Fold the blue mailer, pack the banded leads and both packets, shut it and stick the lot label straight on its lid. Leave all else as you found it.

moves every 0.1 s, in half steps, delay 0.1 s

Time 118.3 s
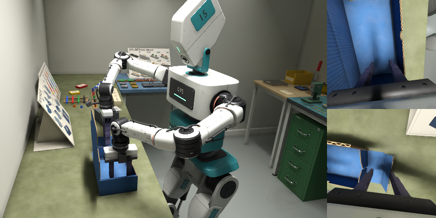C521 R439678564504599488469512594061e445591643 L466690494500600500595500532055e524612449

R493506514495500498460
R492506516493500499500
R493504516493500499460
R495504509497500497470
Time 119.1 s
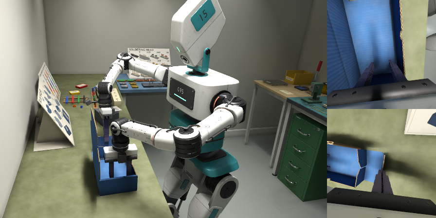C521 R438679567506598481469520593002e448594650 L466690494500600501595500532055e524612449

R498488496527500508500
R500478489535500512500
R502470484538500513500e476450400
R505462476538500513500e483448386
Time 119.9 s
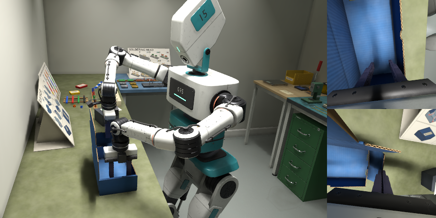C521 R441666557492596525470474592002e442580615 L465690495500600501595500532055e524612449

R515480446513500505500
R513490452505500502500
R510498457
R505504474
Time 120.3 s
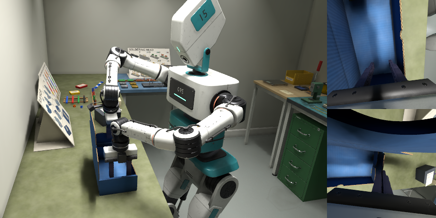C521 R445661547490593535471463588002e445578595 L465690495500600501595500532055e524612449

R500506489
hold
hold
R497508497498500501540
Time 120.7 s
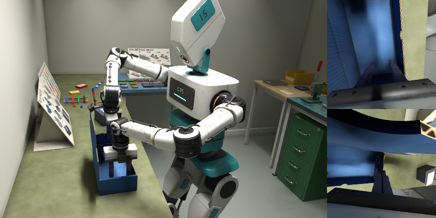C521 R445661545490593535471464589002e446578593 L465690495500600501595500532055e524612449

R497508497498500501540
R497508497496500500540
R497508497496500500540
R497508497498500501540
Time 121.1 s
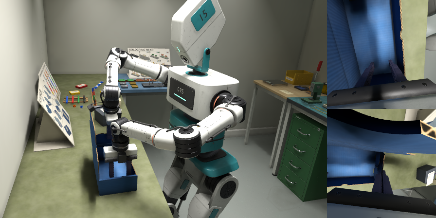C521 R445661544490593535471464589010e446578593 L465690495500600501595500532055e524612449

R497504499498500501540
hold
hold
hold
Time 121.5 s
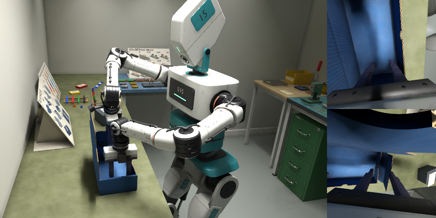C521 R445662544489594534471465589061e445578593 L465690495500600501595500532055e524612449

hold
R494496507495500498500
R488488522484500493500e490486565
R482480546477500490500
R475472571475500491500
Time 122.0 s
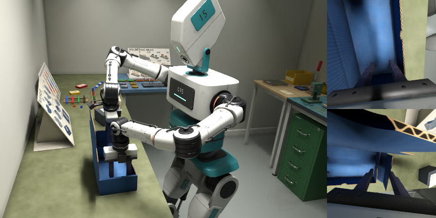C521 R444660547491596528471470591061e444576600 L465690495500600501595500532055e524612449

R469474586475500491500
R466484592475500491500
R467500594477500490500e530532648
R467516589479500491500
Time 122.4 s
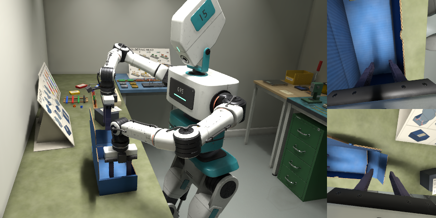C521 R438655565497600508469492595060e445579634 L465690495500600501595500532055e524612449

R471534577482500492500
R479554559484500493500
R487560531487500495500
R497554503490502496500
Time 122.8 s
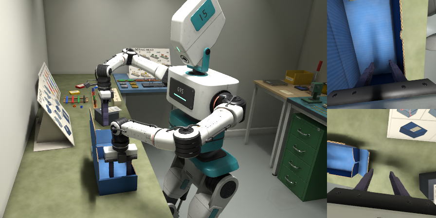C521 R433662582503600492469509595060e454590659 L465690495500600501595500532055e524612449

R504536479495502498500
R512514456495500498500
R515502446490500497500
R514504451482500494500
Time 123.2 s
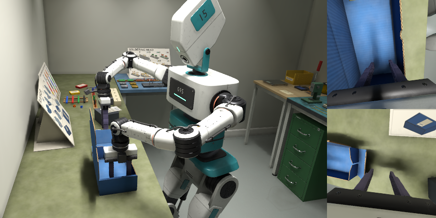C521 R434669578505599485470516594060e454593659 L465690495500600501595500532055e524612449

R512506456477500492500
R511506459475500491500
R511506459472500490500e508514514
R510510461472500490500e510510513
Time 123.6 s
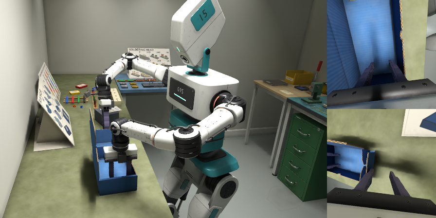C521 R437670568510595470471532590060e453595659 L465690495500600501595500532055e524612449

R511512463472500490500e510514513
R510512461472500490500
R512512456472500490500
R516514444472502490500
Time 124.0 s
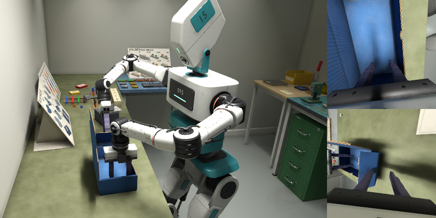C521 R440672560517585450474553581061e455599662 L465690495500600501595500532055e524612449

R517512441482502494500
R515506446498500501500
R514504451515498505500
R514504455529498508500
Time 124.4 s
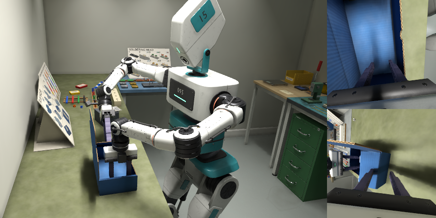C521 R444673549519577439476564573061e452601658 L465690495500600501595500532055e524612449

R511508463532500509500
R503514481525502509500
R500516494523500508500
R498516496522500506500
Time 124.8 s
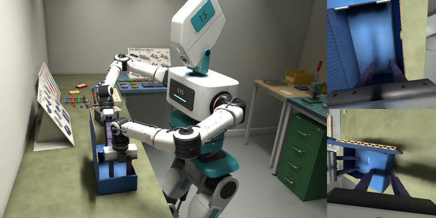C521 R446674542514588455473547584061e445594643 L465690495500600501595500532055e524612449

R498520496525500507500
R498528501530500509500
R496534506532500510500e487474421
R494534511535498512500
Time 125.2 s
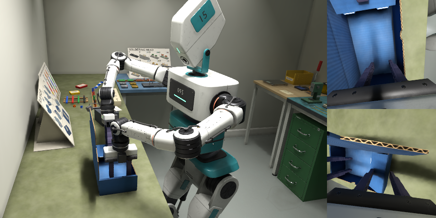C521 R446678542509596473471528591061e442589631 L465690495500600501595500532055e524612449

R492532518532500510500
R491530525530500509500
R490522523522500506500
R495510509510500503500
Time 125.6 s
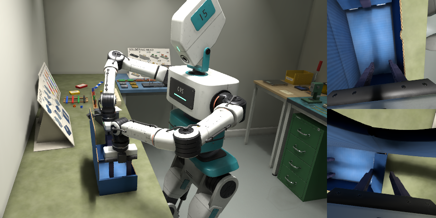C521 R445685546501600497469503595061e440586616 L465690495500600501595500532055e524611449

hold
hold
R496504502502500499460
R498504501502500499460
R498504501500500500460
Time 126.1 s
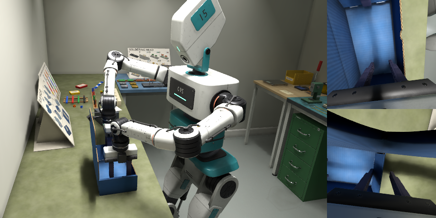C521 R444685547500600501469499595061e440586613 L465690495500600501595500532055e524612449

hold
hold
R496504506502500499460
R495502509504500500476
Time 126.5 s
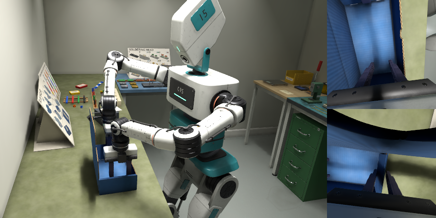C521 R445686546500600500469500595024e440586613 L465690495500600501595500531055e524612449

hold
hold
hold
R498502501502500499500
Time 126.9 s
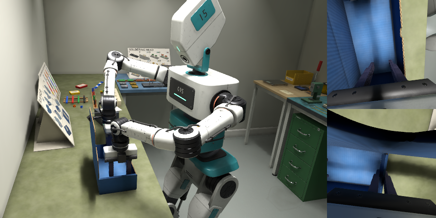C521 R444686547500600501469499595013e440586614 L465690495500600501595500531055e524612449

hold
R497500499
R499498498
hold
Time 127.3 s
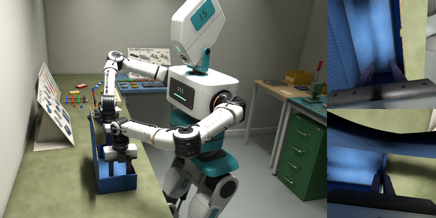C521 R444686547500600500469500595010e440586614 L465690495500600501595500531055e524612449

hold
hold
hold
hold
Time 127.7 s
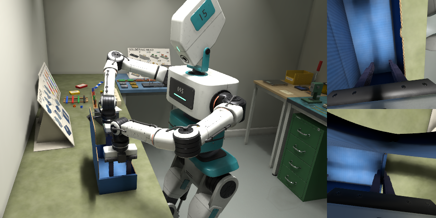C521 R444686547500600501469499595009e440586614 L465690495500600501595500531055e524612449

R498502496502500499505
R498504496
R498508496
R498512496
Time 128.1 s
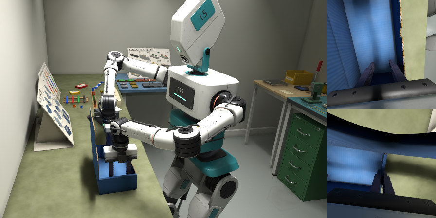C521 R444686547500600501469499595009e440586614 L465690495500600501595500531055e524612449

R498516496
R498518496
hold
R498518496502500499505
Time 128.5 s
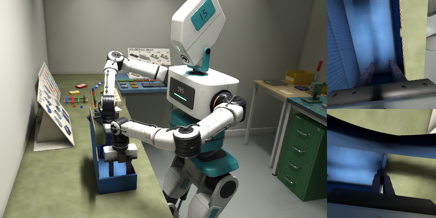C521 R444686547500600501469499595009e440586614 L465690495500600501595500531055e524612449

hold
hold
R500514496502500499540
R500514496502500499540
